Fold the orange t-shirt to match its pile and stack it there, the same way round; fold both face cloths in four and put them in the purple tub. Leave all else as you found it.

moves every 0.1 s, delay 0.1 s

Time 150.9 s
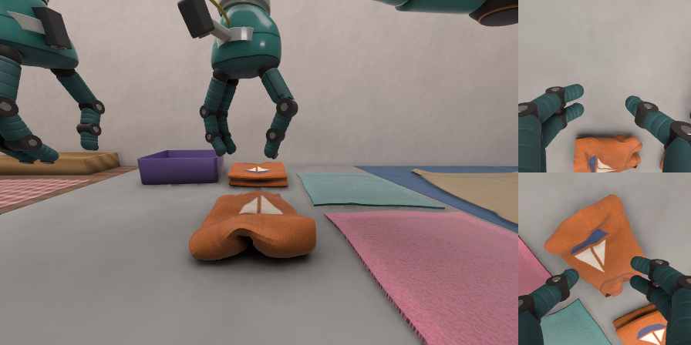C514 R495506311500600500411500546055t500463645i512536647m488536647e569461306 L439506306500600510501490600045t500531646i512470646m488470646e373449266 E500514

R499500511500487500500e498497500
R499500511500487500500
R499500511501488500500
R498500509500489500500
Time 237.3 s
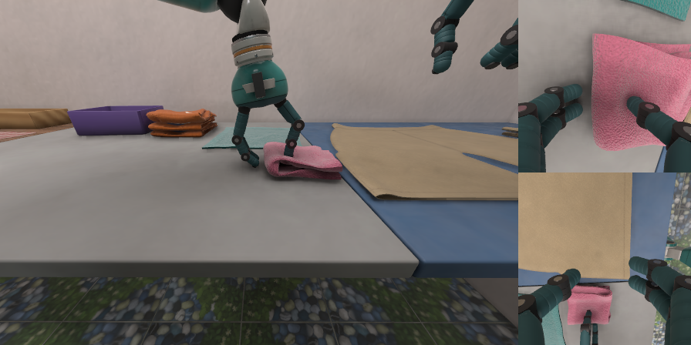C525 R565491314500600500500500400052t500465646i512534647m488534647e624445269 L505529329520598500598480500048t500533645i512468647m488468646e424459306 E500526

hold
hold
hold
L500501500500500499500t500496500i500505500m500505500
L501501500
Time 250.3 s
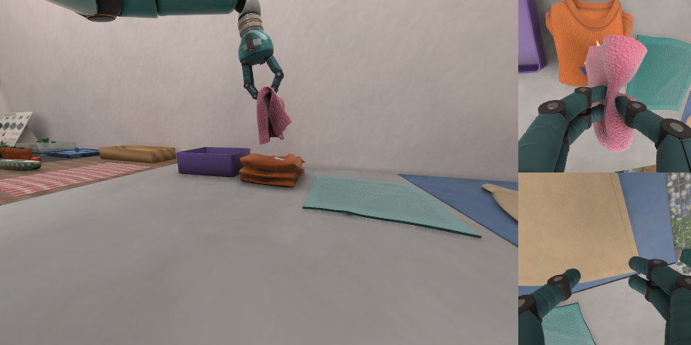C514 R602496260500600500442500419052t500465646i512534647m488534647e625449189 L502481376523597499592477469005t500519645i512496647m488497646e431445336 E536514

L474500521501497493500
L474501522500499493500
L475502522499500493500i500522487
L475503523499501493500
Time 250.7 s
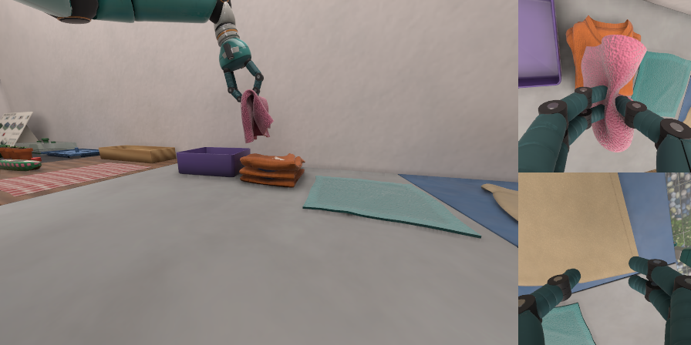C514 R602496260500600500442500419052t500465646i512534647m488534647e625449189 L491481386534594501590468472005t500519645i512497646m488497645e422447334 E536514

L476504522499501493500e495502498
L477506521499501494500
L478506520499501494500
L481507518499500494500
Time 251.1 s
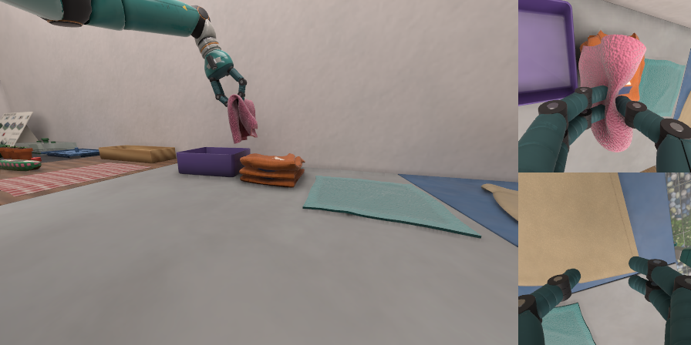C514 R602496260500600500442500419052t500465646i512534647m488534647e625449189 L480482396543590499586458472005t500519645i512497646m488497645e421448333 E536514

L482507517499500495500
L484506516500501496500
L486506514500501496500
L488505512499500496500
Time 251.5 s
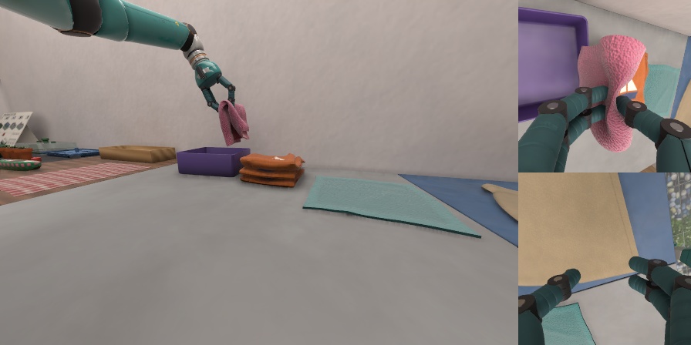C514 R602496260500600500442500419052t500465646i512534647m488534647e625449189 L472485403550587497583451471005t500519645i512497646m488497645e424451335 E536514

L490504510499500497500
L495503505
L499501501
hold
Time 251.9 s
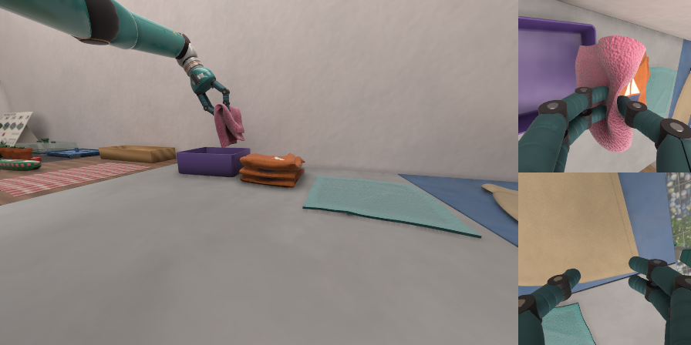C514 R602496260500600500442500419052t500465646i512534647m488534647e625449189 L468487407554584496580448471005t500519645i512497646m488498645e428453337 E536514

hold
hold
hold
hold
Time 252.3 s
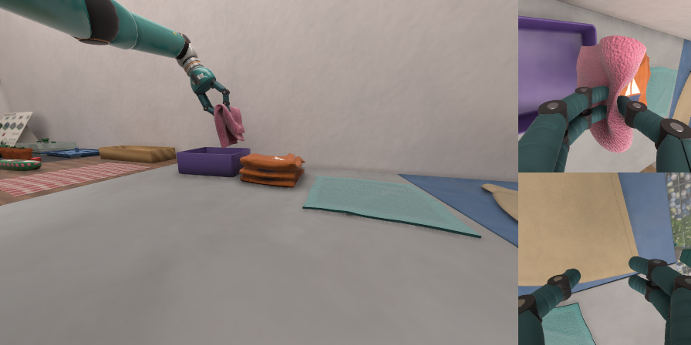C514 R602496260500600500442500419052t500465646i512534647m488534647e625449189 L468487407553584496580448471005t500519645i512497646m488498645e428453337 E536514

hold
hold
hold
hold
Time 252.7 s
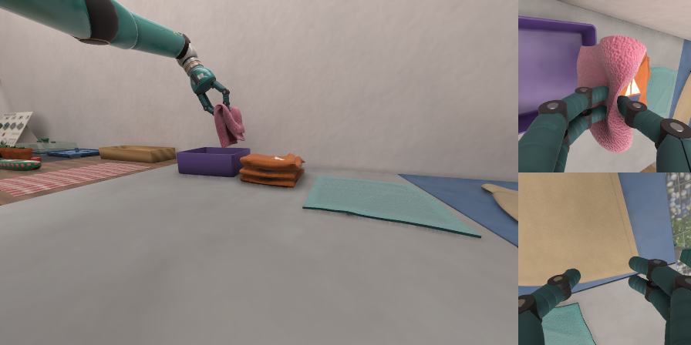C514 R602496260500600500442500419052t500465646i512534647m488534647e625449189 L468487407553584496580448471005t500519645i512497646m488498645e428453337 E536514

hold
hold
hold
hold
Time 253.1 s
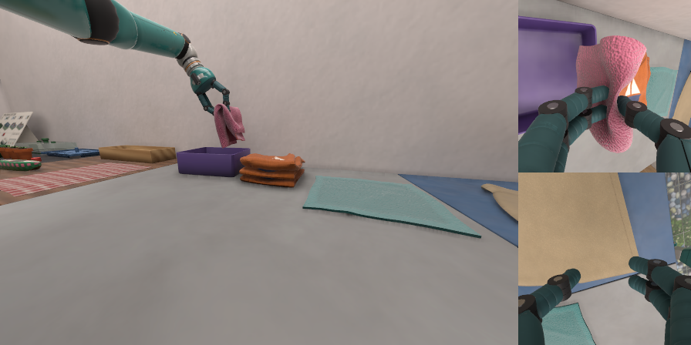C514 R602496260500600500442500419052t500465646i512534647m488534647e625449189 L468487407553584496580448471005t500519645i512497646m488498645e428453337 E536514

hold
hold
hold
hold
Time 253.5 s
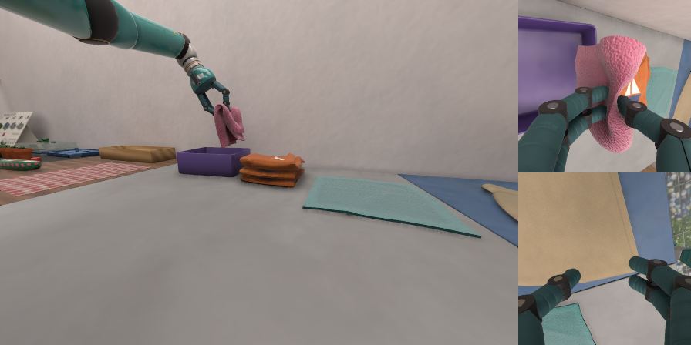C514 R602496260500600500442500419052t500465646i512534647m488534647e625449189 L468487407553584496580448471005t500519645i512497646m488498645e428453337 E536514

hold
hold
hold
hold
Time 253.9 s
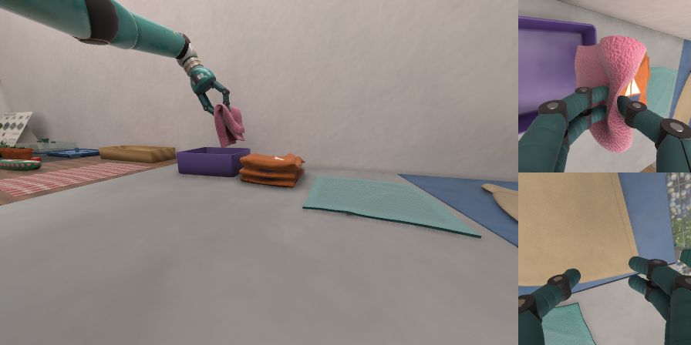C514 R602496260500600500442500419052t500465646i512534647m488534647e625449189 L468487407553584496580448471005t500519645i512497646m488498645e428453337 E536514

hold
hold
L497502502
L494504503
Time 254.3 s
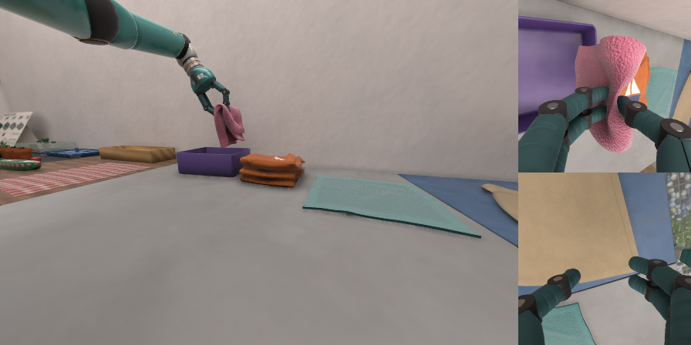C514 R602496260500600500442500419052t500465646i512534647m488534647e625449189 L468487407553584496580448471005t500519645i512497646m488498645e428453337 E536514

L493506503
L492507503499500500500
L492508504
L493509504499500500500
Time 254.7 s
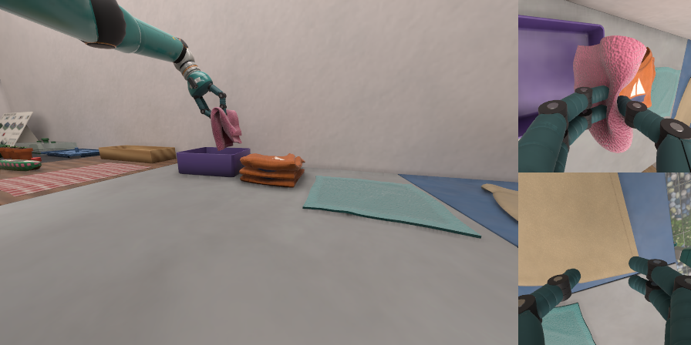C514 R602496260500600500442500419052t500465646i512534647m488534647e625449189 L465490409553584496580448472005t500519645i512497646m488498645e430454338 E536514

L494511503
L496513502499500500500
L499515501
L501516500
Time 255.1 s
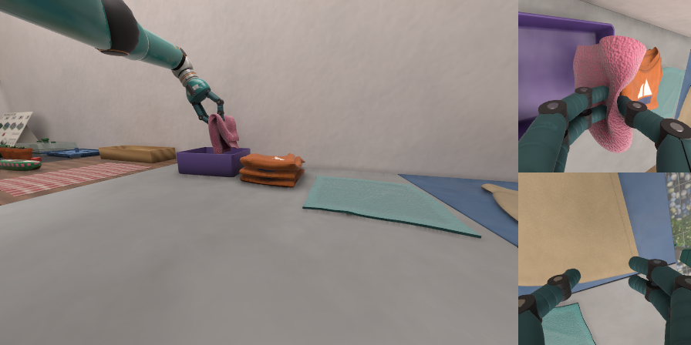C514 R602496260500600500442500419052t500465646i512534647m488534647e625449189 L463495410553584494580447473005t500519645i512497646m488498645e435456340 E536514

L503516500
L503515499499499500500
L506514499
L507512498499500500500
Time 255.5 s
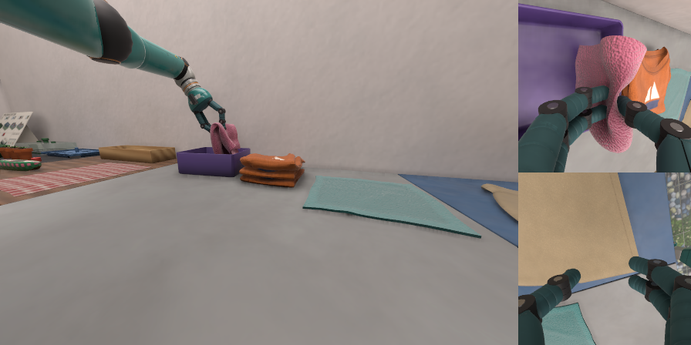C514 R602496260500600500442500419052t500465646i512534647m488534647e625449189 L464502410553585494581447473005t500519645i512497646m488498645e432460339 E536514

L509509498
L510508498499500500500
L510506497
L510505497
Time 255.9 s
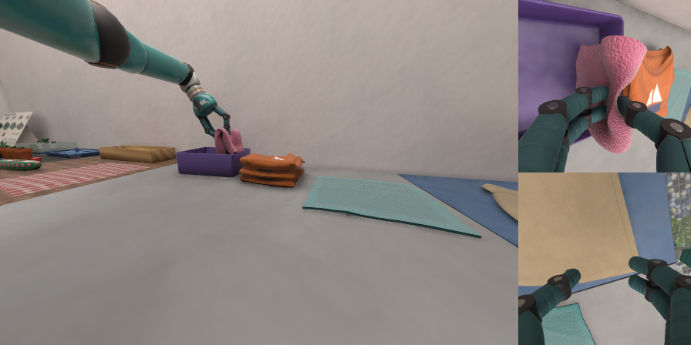C514 R602496260500600500442500419052t500465646i512534647m488534647e625449189 L468506409553585493581447474005t500519645i512497646m488498645e430462339 E536514

L508504497
L507503498499500500500
L505501499
hold
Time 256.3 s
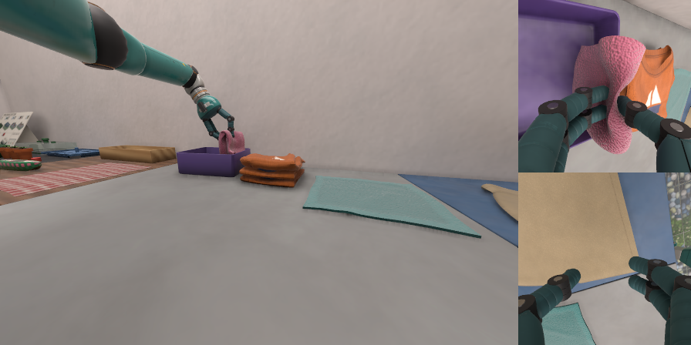C514 R602496260500600500442500419052t500465646i512534647m488534647e625449189 L472508408553585492581447474005t500519645i512497646m488498645e429462339 E536514

hold
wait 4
L499500500
L498502500
L498504501
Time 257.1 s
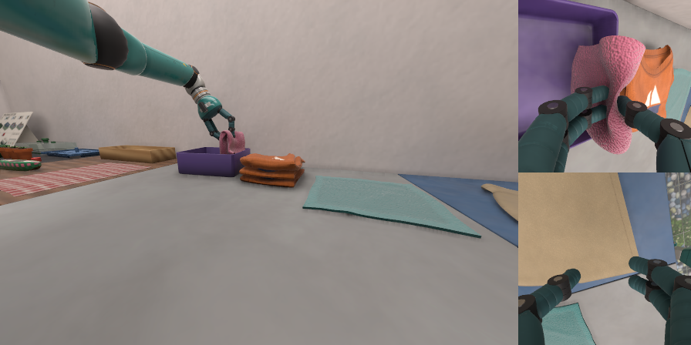C514 R602496260500600500442500419052t500465646i512534647m488534647e625449189 L472508408553585492581447474005t500519645i512497646m488498645e429462339 E536514

L498505501501500501500
L498505500
L497505500500500501500
L497505501
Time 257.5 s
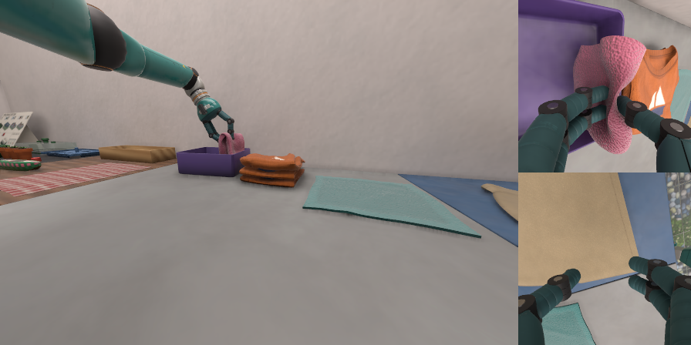C514 R602496260500600500442500419052t500465646i512534647m488534647e625449189 L471510408552585493581448474005t500519645i512497646m488498645e428463339 E536514

L498505501500499501500
L498505500
L497505500
L497505501501500501500
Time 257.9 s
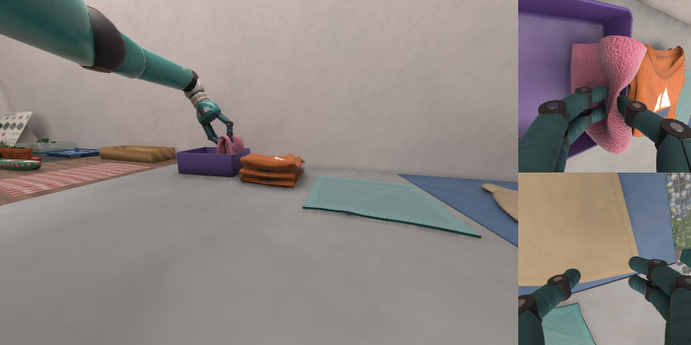C514 R602496260500600500442500419052t500465646i512534647m488534647e625449189 L470512408551586493582449474005t500519645i512497646m488498645e428464339 E536514

L497505501
L497504501500500501500
L497504501
L498505500500500501500
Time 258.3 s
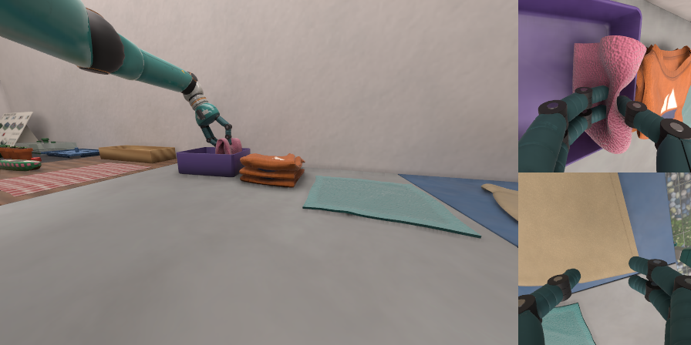C514 R602496260500600500442500419052t500465646i512534647m488534647e625449189 L468514409549587494583451474005t500519645i512497646m488498645e428464339 E536514

L497505500
L497505501501500501500
L497505501501499502500
L497504501500499502500
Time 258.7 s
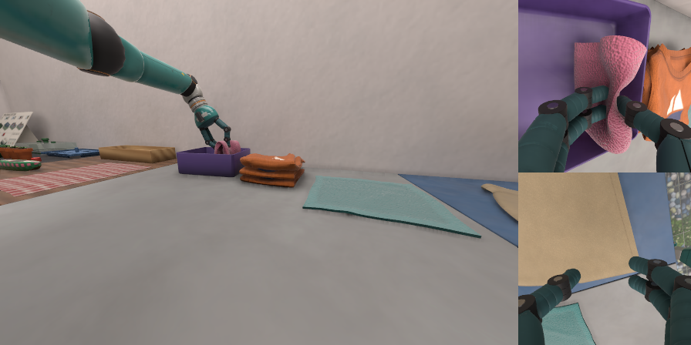C514 R602496260500600500442500419052t500465646i512534647m488534647e625449189 L467516409548587494584452473005t500519645i512497646m488498645e428465339 E536514

L497504501500500502500
L498504501501500502500
L497504501501500502500
L496505501500500502500
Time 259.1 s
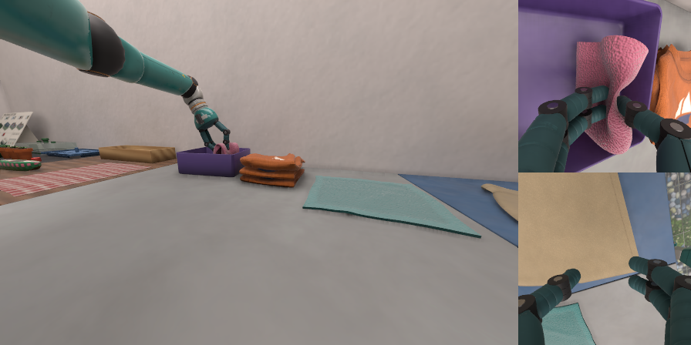C514 R602496260500600500442500419052t500465646i512534647m488534647e625449189 L466518409545589496585455473005t500519645i512497646m488497645e427465338 E536514

L497505501500499502500
L497504501501499502500
L496504501501500502500
L497504500501500502500
